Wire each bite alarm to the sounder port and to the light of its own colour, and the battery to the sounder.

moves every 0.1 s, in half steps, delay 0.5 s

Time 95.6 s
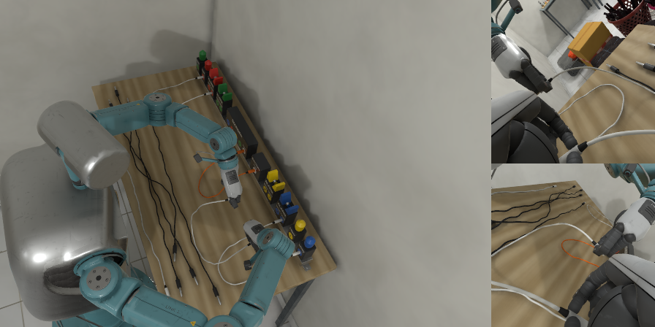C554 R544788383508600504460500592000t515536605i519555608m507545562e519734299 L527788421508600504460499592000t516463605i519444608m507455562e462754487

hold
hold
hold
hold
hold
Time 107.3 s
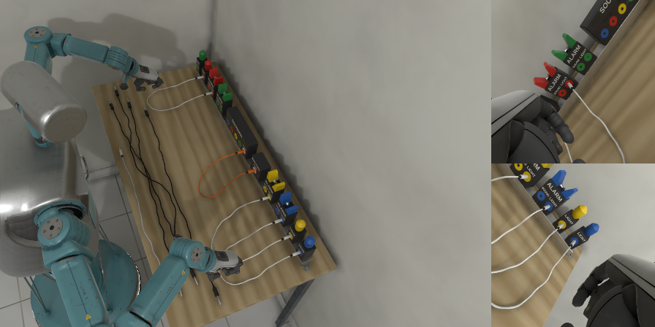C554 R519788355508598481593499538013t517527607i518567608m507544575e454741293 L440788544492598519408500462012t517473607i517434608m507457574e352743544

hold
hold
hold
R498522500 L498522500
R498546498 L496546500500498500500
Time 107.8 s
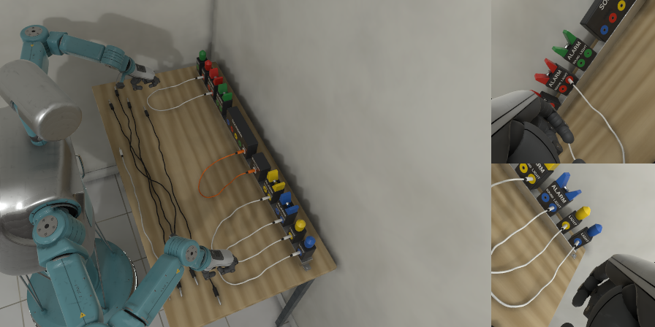C554 R517788356508598481593500538013t517527607i518567608m507544575e450741295 L438788545492598519408500462012t517473607i517434608m507457574e348743545

R498574498 L496572500
R498592498 L496592500500496500500
R496604498 L496604498500496500500
R498606498500498500500 L496606498500496500500
R498594498 L498594500
R498576498 L500574500
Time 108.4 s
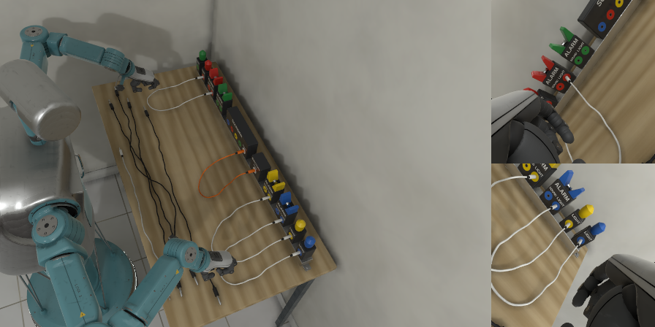C554 R516793356508598481593500538013t517527607i518567608m507544575e449741295 L437793545492598519408500461012t517473607i517434608m507457574e348744545

R500552500500500500500 L500550500
R500532500t500503500i500497500 L498534500t500497500i500503500
R500522500t500505500i500495500 L498524500t500495500i500505500
R500518500i500495500 L500518500i500505500
R500512500i501495500 L502510500i500505500
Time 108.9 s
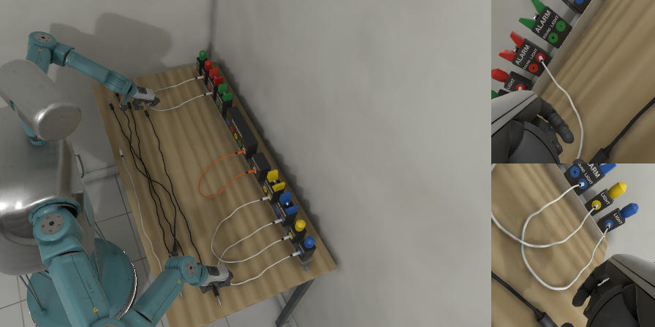C554 R516818355508598481592500539013t517527607i518567608m507544575e454743297 L436818545491598519409499458012t517473607i517434608m507457574e351750545

Ri501495500 L500506500i500505500
Rt500502500 Lt500499500i500504501
Rt500502500i500496501 Lt500498500i500504501
Rt501500499i500499500 Lt500499498i500502499m500500499
Rt501503498i500497498m500500497 Lt501496497i501504497m500500497
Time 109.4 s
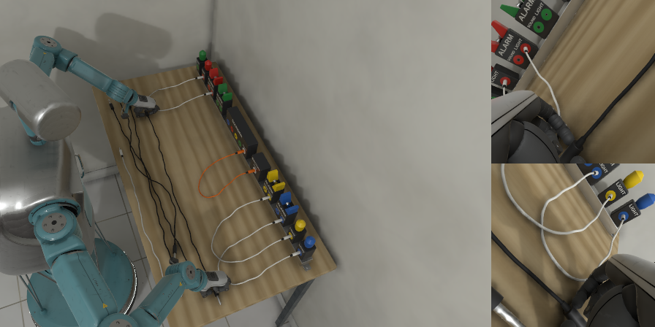C554 R516828355508598481592500539007t517531607i518563608m507544575e457745299 L436827545491598519409500458006t517469607i518438608m507457574e352754545

Rt501506496i501494496 Lt501493496i501506496
Rt501507497m500500497 Lm500500497
R498502498t501507497i501493498m500500497 L498502498t501493498i501507498m500500497
R498494498m500500497 L498494500m500500497
R498486498i501492497m500500497 L498486500t501493497m500500497
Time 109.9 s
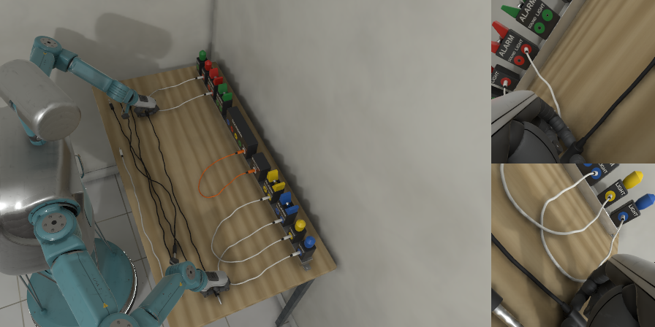C554 R516828355509598481592499539004t517533607i518559608m507544575e457745300 L437827545492598519409500458003t517467607i518441608m507457574e353754545

R500480500t500506498i501493497m500500497 L500480500t501494497m500500497
R500476502t500503499i501496498m500500497 L500478498t501497498i501504498m500500497
R495466516498496500500t500502499i501497499m500500497 L504474494500504500500t500498499m500500497
R486452535496488502500m500500497 L505470490500512500500i501504499
R476442564494474504500 L509460481500526500500m500499498
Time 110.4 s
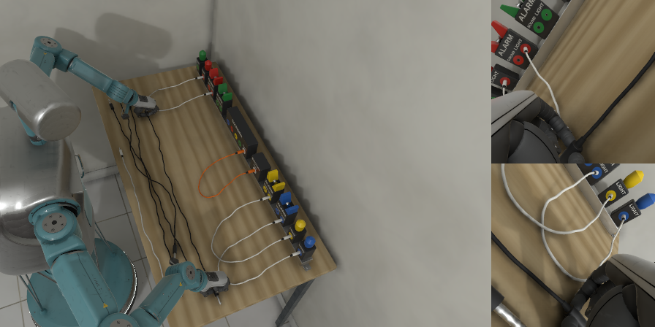C554 R516828355508598481592500539002t518534605i518558607m507544570e457745299 L436828545491598519409500458001t518466606i518442607m507456569e352754545

R469436590490462505500i500496498m500501498 L514452473500540500500
R462440606486450507500e554474541 L518450467498552500500
R461446615486444507500e566462558 L520450465498558500500
R461450617484440507500t500503499i501495498e568462568 L522450465498560500500t500497499i500505497
R459456619484438509500i501496498e569462580 L524452463498562502500
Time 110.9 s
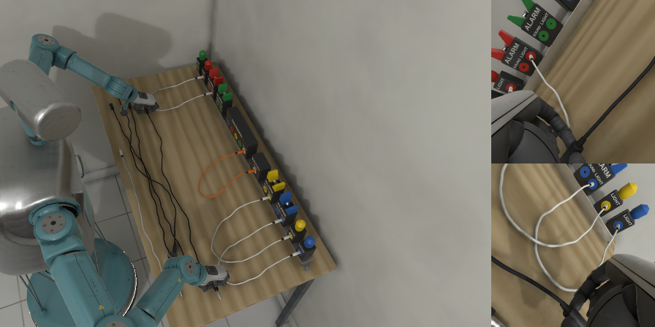C554 R514819359508598480591501542002t518534606i519558608m507544565e456744298 L437821544492598519408500462002t518466606i519442608m507456565e351752545

R459462619484438509500e565458590 L526456460498564502500i501504498
R461464619486438509500e558456603 L526458458498566500500t500496498i501505497
R461466620486438509500 L526460458498566500500t500495498
R459470621486438509500 L527460456498564500500i501506496m500500499
R459472625486440509500t501504498i501495497 L529462456498564500500t501494497i501507496
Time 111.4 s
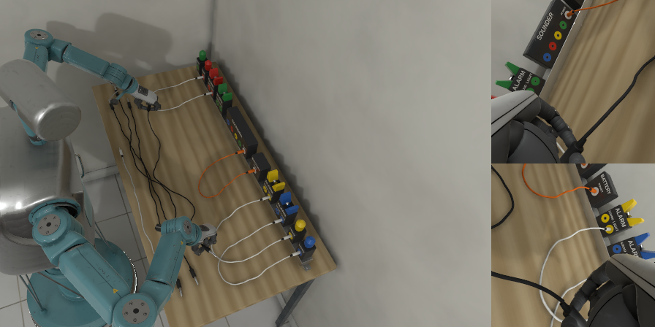C554 R505804386514595474563512577003t518534606i518558608m507545563e469736310 L442808535501598520400499507002t518466606i519442608m507455564e349747545

R461472624486442509500t501505498i501494497e522476633 L531464456498562500500t501493496i501508496e566508504
R461474624488446507500t501506497i501493496e510482634 L533466456498556500500t501492496
R465478618490452505500t500507497 L534470458498548502500
R472486602492466504500t500508496i501492495 L532478466500534502500t501493497
R483492579496480502500i502492496 L529486476500520500500
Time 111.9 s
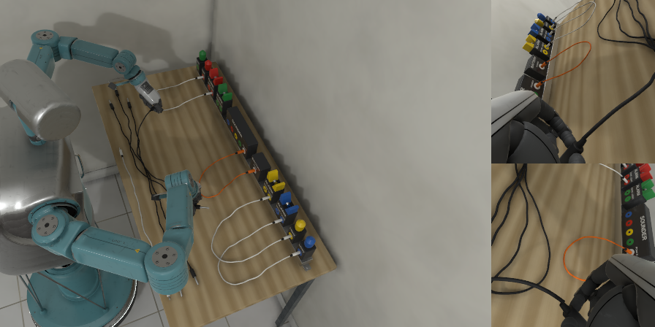C554 R495795417523593470511528595003t517534606i519558608m507545563e484726338 L449797524511598515421499561002t517466606i518442607m507455563e357748547

R493496552498490500500i502491495 L521494487t500494498i501507497
R500500528500496500500t501508497 L514500495500502500500t500497499i501504498m500499500
R503500512t501507497i501492496m500500499 Lt500498499
Rt501504499i500495498
R500500500t501503499 Lm500500501
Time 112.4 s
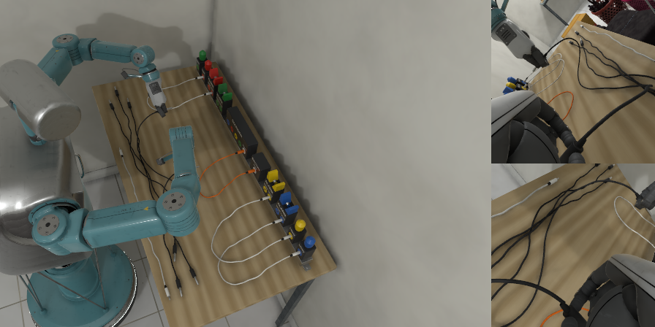C554 R486788449530591472467537587003t517534606i518557607m507545563e487723372 L458789513515599508456499590002t518466606i518443607m507455563e374750546

Rm500500501
hold
hold
R502500500
hold
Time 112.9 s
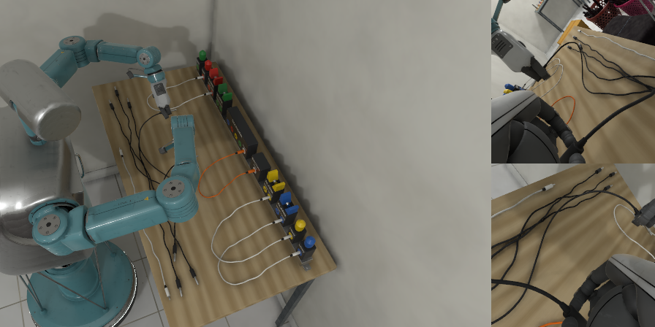C554 R485788456531591473463538585002t517534606i519557608m507545563e485725380 L461788511515599507460500592003t518466607i519442608m507455563e379751546

R502500500
hold
hold
hold
B504501500
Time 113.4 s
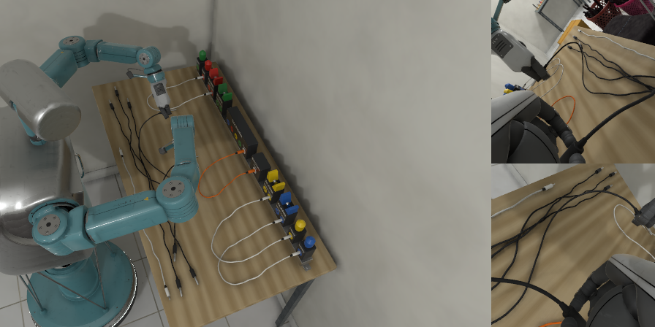C554 R485788456531591473463538585003t517533607i518557608m507545563e485725380 L461788512516599507460500592003t518467607i519442608m507455564e379751546

B513506500
B526513500
B538520500
B546525501
B550527501
R500500500 B550526500
B546523500
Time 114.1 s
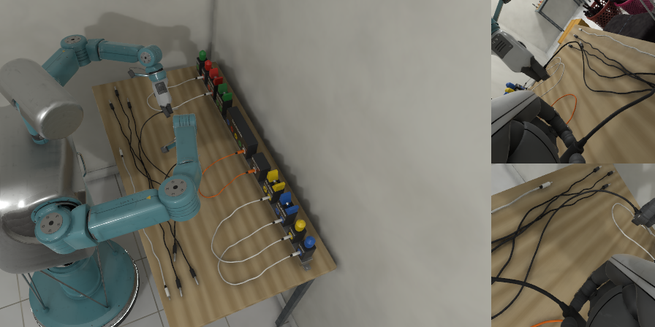C554 R488788459531591473463538585003t518533607i518557608m507545563e487725381 L464788514516598508460499592003t518467607i519442608m507455564e380751547

B537519501
B525514501
B512507500
hold
hold
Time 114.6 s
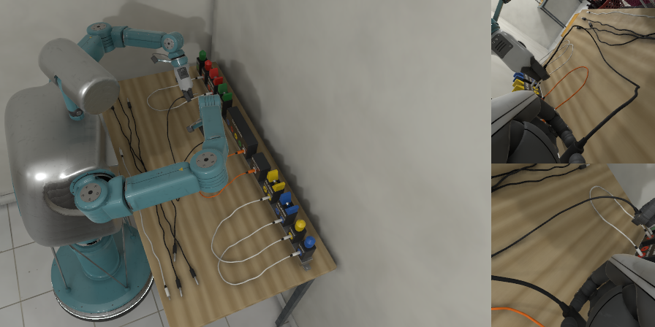C554 R506788482531591473463538585003t518533607i518557608m507545563e505725403 L482788538516599507460500591003t518467607i519442608m507455564e397751569

hold
hold
hold
hold
hold
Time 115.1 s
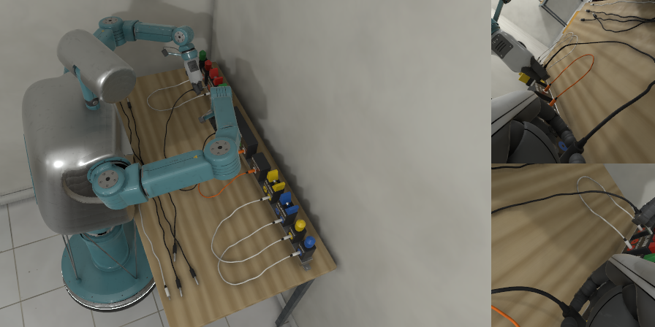C554 R513788490531591473463538585003t518533607i518557608m507545563e513725414 L488788546516599507459500591003t518467607i519442608m507455564e406751580

R506520504 L506520504
R512544507500502500500 L514544505
R521570511 L525570509500498500500
R527582512500504502500 L529582512500496500500
R529584512e499548520 L529586512
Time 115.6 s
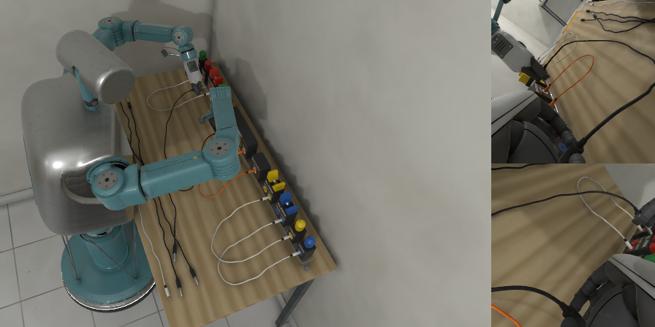C554 R513788490531591473463538585003t518533607i518557608m507545563e513725414 L488788545516599507459500591003t518467607i519442608m507455564e406751580

R527576512500502500500t500504499i501494497 L529576512500498500500t501497499
R523556511t500505498 L523556509
R516536507i502493496 L516536507t501495498i501505497m500500499
R508516504t500504498i501495497m500500499 L508518504t501496498
R502506500 Lt500497499i500504498
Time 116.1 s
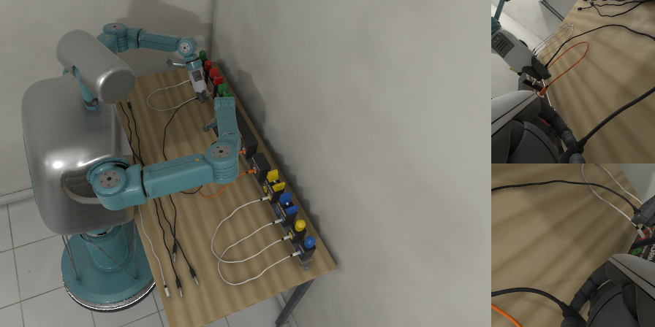C554 R518803493529591472464538585003t517533607i518557608m507545563e514733417 L493803548515599507458500591003t518467607i519442608m507455564e409756578

Rm500499500
Lm500500501
hold
hold
R498498500
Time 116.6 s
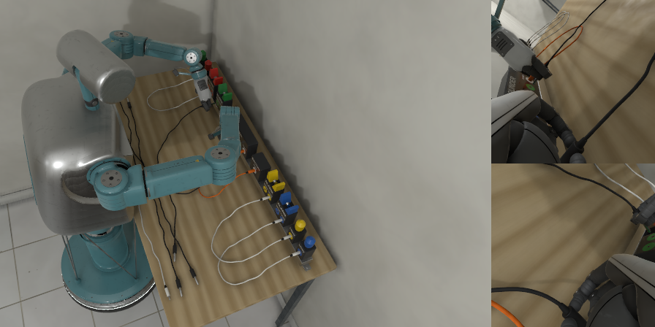C554 R522814495529591472465538586003t517533607i519557608m507545563e513741421 L498814550515599507458500591003t518467607i519443607m507455563e413762575

hold
hold
hold
R506500504502504498500 L506498502500504500500
R512500505502506496500 L512498503500506500500
R514500505 L514498503
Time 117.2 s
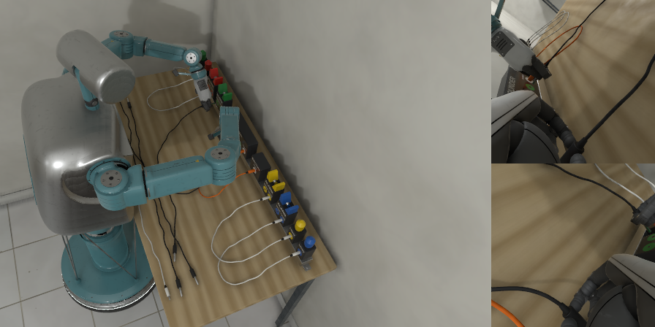C554 R522814495529591472465538586003t517533607i518557608m507544563e513741420 L498814550515599507457500591003t518467607i518443607m507455564e413762575

R512500505 L510500503500502500500
R508500506 L510500505
R510500505 L510500505
R510500503 L512498505
R510500503 L510498505
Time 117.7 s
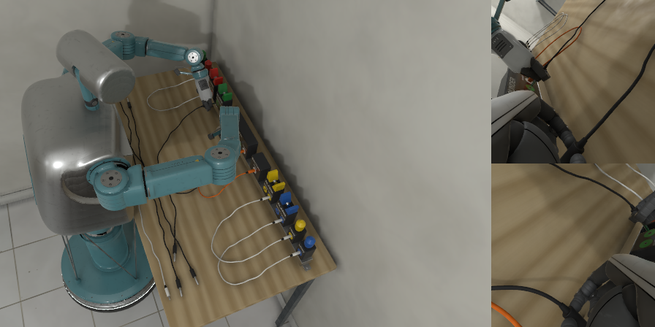C554 R523814495530591472468538587003t517533607i518557608m507544563e513741421 L500814550515599507460500592003t518467607i518443607m507455564e415762575

R506500504 L506498504
hold
hold
hold
R506498502504498494500t501507497i502493496m500500501 L506502502502500494500t500493497i501506497m500501501
